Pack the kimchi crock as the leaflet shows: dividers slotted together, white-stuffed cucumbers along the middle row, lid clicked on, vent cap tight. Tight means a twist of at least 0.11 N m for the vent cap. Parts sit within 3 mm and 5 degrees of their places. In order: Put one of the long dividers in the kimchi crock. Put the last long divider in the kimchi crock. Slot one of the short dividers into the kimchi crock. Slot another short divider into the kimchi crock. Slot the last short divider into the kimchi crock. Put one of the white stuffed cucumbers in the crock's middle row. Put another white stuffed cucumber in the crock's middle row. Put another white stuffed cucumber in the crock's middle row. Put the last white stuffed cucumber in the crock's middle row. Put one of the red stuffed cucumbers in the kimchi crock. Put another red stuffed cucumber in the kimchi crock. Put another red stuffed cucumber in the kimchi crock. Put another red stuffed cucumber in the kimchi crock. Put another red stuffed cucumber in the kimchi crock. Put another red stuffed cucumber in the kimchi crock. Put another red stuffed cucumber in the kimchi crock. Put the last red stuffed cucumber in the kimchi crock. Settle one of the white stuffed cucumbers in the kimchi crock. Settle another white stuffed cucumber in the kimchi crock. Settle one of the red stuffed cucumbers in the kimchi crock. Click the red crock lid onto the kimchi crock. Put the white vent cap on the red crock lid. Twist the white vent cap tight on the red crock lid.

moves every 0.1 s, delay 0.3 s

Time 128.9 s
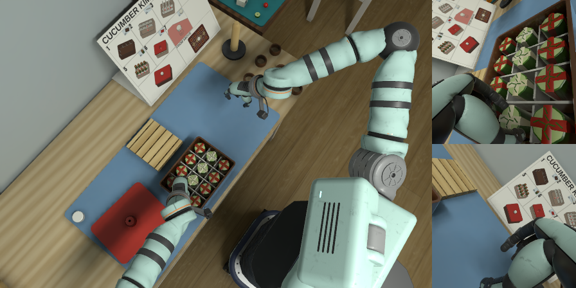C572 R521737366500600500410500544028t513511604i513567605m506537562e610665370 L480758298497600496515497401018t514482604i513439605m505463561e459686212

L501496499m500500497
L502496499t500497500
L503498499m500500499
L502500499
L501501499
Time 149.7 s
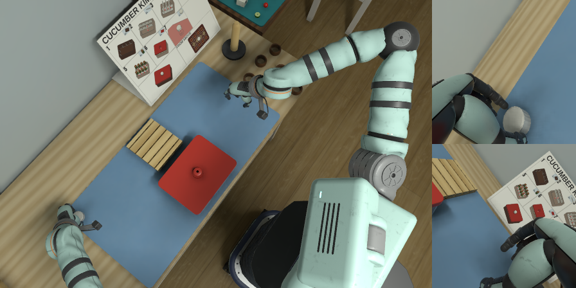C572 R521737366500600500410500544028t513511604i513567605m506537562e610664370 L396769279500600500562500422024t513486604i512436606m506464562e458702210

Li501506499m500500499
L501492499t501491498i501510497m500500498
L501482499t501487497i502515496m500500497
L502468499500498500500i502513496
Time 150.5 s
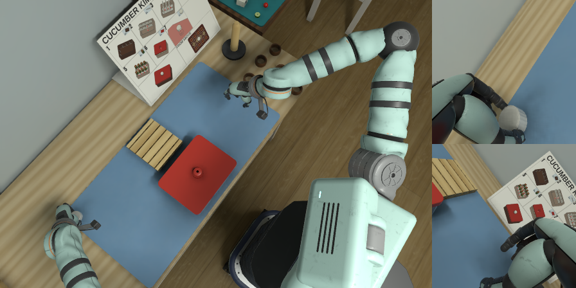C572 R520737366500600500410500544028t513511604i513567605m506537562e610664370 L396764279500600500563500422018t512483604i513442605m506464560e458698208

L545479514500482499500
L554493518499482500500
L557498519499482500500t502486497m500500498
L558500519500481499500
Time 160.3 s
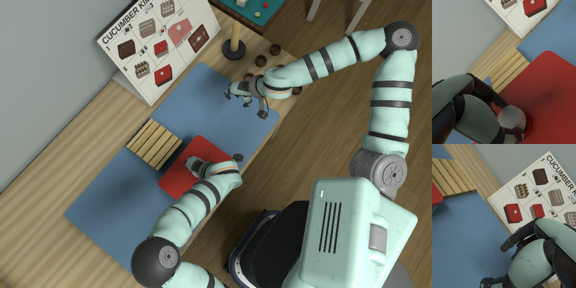C572 R521737366500600500410500544028t513511604i513567605m506537562e609664370 L491748313500600499580500440017t513482605i513440605m505464561e478663247

L500500498501548499500e493501482
L500499498501543499500i502515496m500500497
L499499499501539500500e489525490
L499500500500540500500e482556491
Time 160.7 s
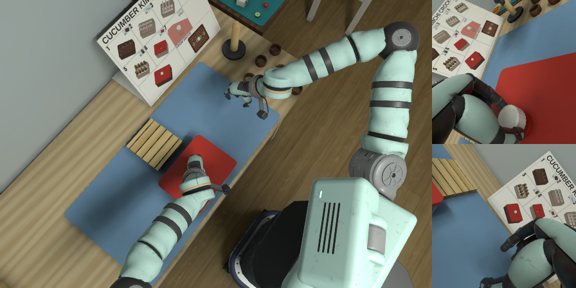C572 R521737366500600500410500544028t513511604i513567605m506537562e610664370 L491748312499600499511499401016t513481604i513440606m505464557e466672230

L499499499499548499500m500500498
L500499499499555498500
L500499499500558498500
L501499499500559498500
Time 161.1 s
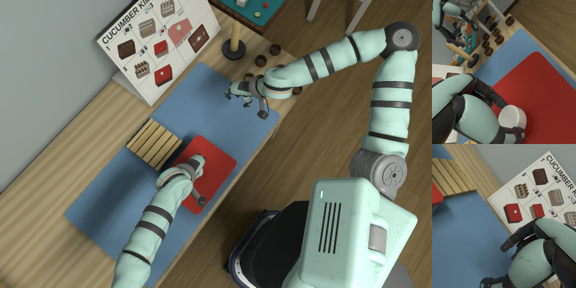C572 R521737366500600500410500544028t513511604i513567605m506537562e610664370 L491748312498600499450498413016t514481605i513440605m505464555e461682225

L501499499500559499500t498488497m500499499e520523548
L501499499500552500500e523519545
L501499499499530500500
hold
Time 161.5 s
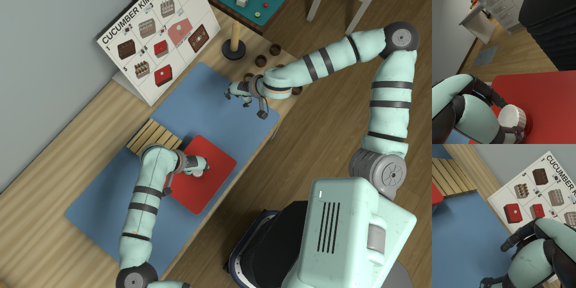C572 R521737366500600500410500544028t513511604i513567605m506537562e610664370 L491748312500600500402500483016t514481605i513440605m505464554e463698236

L501499499
L501499499500500500500
L501499499500498500500t500491498i501509498
L501499499500491500500t500498500i500502500
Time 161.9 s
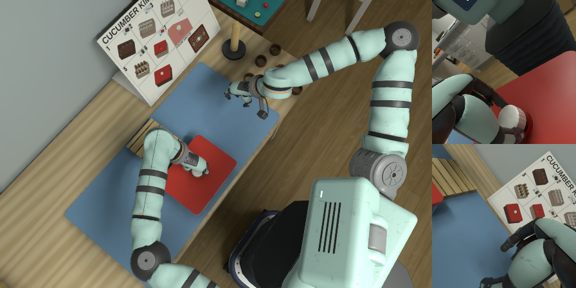C572 R521737366500600500410500544028t513511604i513567605m506537562e610664370 L491748312500600500402500520017t513481605i513441605m505463553e468702247

L501499499500481500500t500501500i500499500
L500499499500468500500t500501500i500498500
L500499499500457500500t500501500i500498500
L500499499501449500500t501502500i500497500
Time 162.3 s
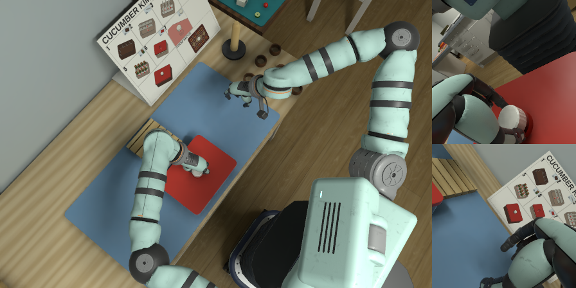C572 R521737366500600500410500544028t513511604i513567605m506537562e610664370 L491749312500600500401500514018t513482605i513441605m505463553e468703246

L500498499501443500500t501503500i500497500
L500498498501442500500t500502500
L501497498501443500500m500501504
L502498499502445499500m500501506
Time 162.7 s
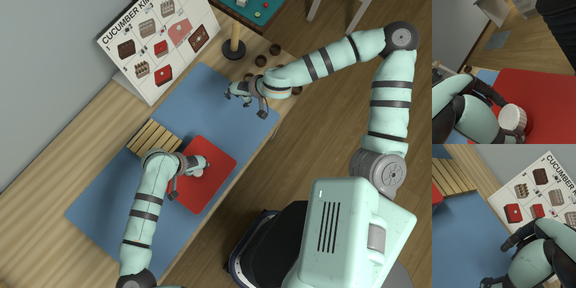C572 R521737366500600500410500544028t513511604i513567605m506537562e610664370 L491749313499600499417499445022t513485605i513437606m505463553e462703232

L502498499502448499500m500501508
L501498499501447500500
L500498500500445500500
L500498500501443501500m500499502e516480540
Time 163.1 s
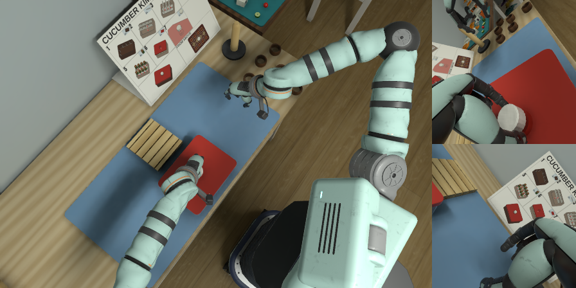C572 R521737366500600500410500544028t513511604i513567605m506537562e610664370 L491749312500600499486499401024t513486605i513435606m505464557e459692223

L500498500500442502500i499500500
L500497500500442502500
L500497499500442502500t500499500
L500497499499444501500
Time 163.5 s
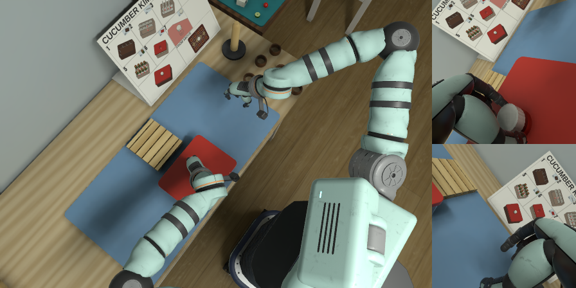C572 R521737366500600500410500545028t513511604i513567605m506537562e610664370 L491749312502600500564499423024t513486605i513435606m505464562e463684233

L502499498498448501500e559458544
L501498498499460501500e565453536
L499494500501479502500
hold
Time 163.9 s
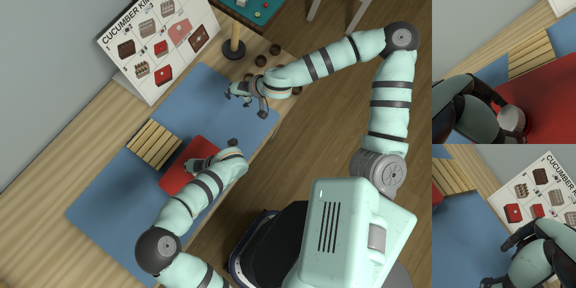C572 R521737366500600500410500545028t513511604i513567605m506537562e610664370 L491749312502600500600498497024t513486605i512435606m505463562e477673252

hold
hold
L500498499
hold
